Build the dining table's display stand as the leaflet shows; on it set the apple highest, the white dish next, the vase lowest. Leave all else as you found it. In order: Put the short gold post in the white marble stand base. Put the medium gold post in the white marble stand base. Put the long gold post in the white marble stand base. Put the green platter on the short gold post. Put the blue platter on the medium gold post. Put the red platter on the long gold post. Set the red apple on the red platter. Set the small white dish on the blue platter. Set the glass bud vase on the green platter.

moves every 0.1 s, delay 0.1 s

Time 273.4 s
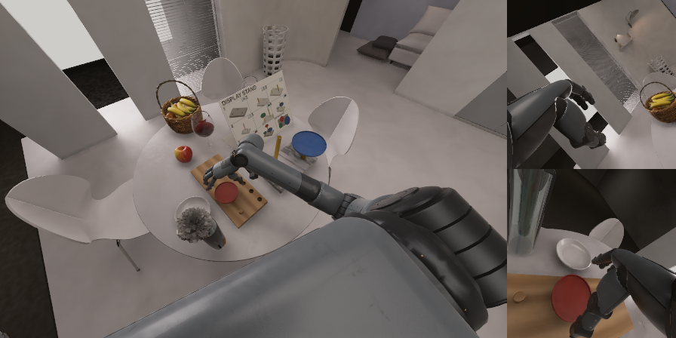C556 R472653334494600499401494485096t517479617i530613620m506616620r481616616e570615290 L360556324483579558514561422060t517491624i527415625m506415625r484415621e391598221 E476555

R500504499
R500509498
R500515497
R500520497
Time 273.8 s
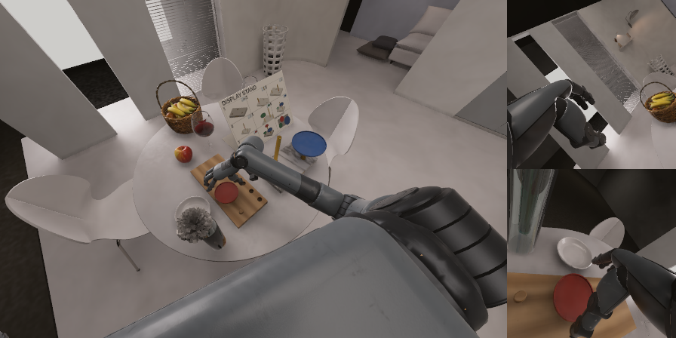C556 R472657334494600499401494485096t517479617i530613620m506616620r481616616e570615289 L360556324483579558514561422060t517491624i527415625m506415625r484415621e391598221 E476555

R499523497500500499500
R499521497
R500518499e497504493
R501514499
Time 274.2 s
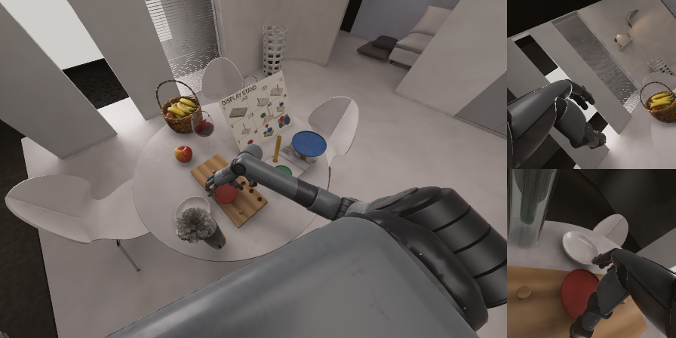C556 R472666333495600499401495485096t517479617i530613620m506616620r481616616e568617287 L360556324483579558514560422060t517491624i527415625m506415625r484415621e391598221 E476555

R500510499
R500506500t500503502i499494503m500497502r500497502
R500504500t500505503i499489504m500494503r501495503
R500502500
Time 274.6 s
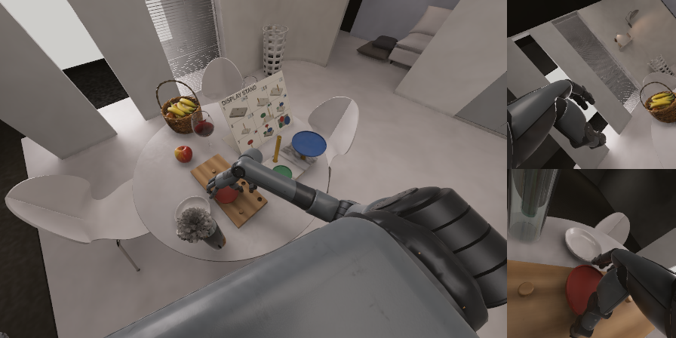C556 R472669333495600499401495485096t517481619i529606623m506613622r481613618e568617286 L360555324483579558514561422060t517491624i527415625m506415625r484415621e391598221 E476555

Rt500505503i499495501m500495503r501495503
Rt500505502i500502499m500495502r500495502
Rt500495497m500495501r500495502
Rt500491495m500495500r500495501
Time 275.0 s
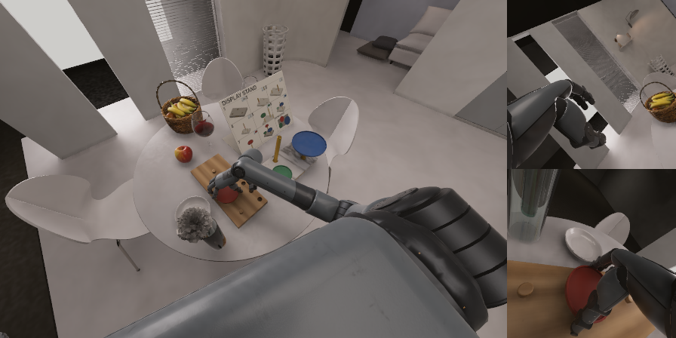C556 R472669333495600499401495485096t517482620i529602625m506606624r482607621e568617287 L360555324483579558514561422060t517491624i527415625m506415625r484415621e391598221 E476555

Rt500489494m500494500r500495500
Rt500491495m500494500r500495500
Rm500494500r500495500
Rm500499501r501494500
